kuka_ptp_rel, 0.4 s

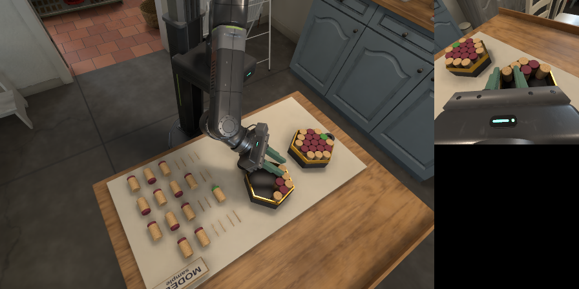R joints 52 50 81 75 60 57, 527 -329 73, 80 33 -50, 38 -93 -1, 30. Torso joints 472. Base. Camera 565 -695 632, -32 45 -83, 77 63 4

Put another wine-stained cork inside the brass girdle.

PTP_REL {A1 0.60, A2 -6.44, A3 1.94, A4 -11.53, A5 -7.48, A6 -2.09}
GRIP(36.3)
